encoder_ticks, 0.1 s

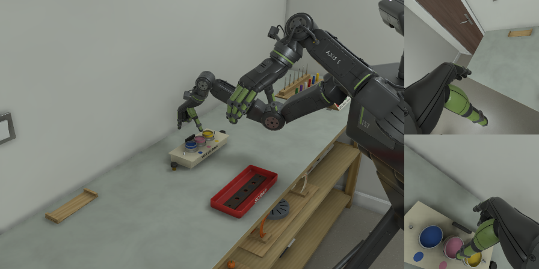R joints 39 34 21 68 3 -91 20, 495 -603 98, -9 16 -98, 56 -81 -18, 69, tips 15 -11 123, 15 102 125, 6 43 75, -10 41 66, -21 39 60. L joints 114 19 -75 81 76 -99 60, 534 44 450, 0 0 -100, -100 0 0, 96, tips 15 12 123, 21 -106 124, 4 -106 125, -13 -107 122, -28 -104 102. Torso joints 450. Base. Camera 965 909 885, -29 -84 -46, -95 33 0
2487,2439,2292,2822,2081,1008,2275,69,15,-11,123,15,102,125,6,43,75,-10,41,66,-21,39,60,3344,2259,1198,2967,2910,926,2725,96,15,12,123,21,-106,124,4,-106,125,-13,-107,122,-28,-104,102,450,0,0,2048

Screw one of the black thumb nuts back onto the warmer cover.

2463,2442,2306,2850,2087,1003,2271,51,15,4,124,15,91,125,7,43,74,-10,40,66,-21,39,59,3344,2259,1198,2968,2910,925,2726,96,15,12,123,21,-106,124,4,-106,125,-13,-107,122,-28,-104,102,450,0,0,2048
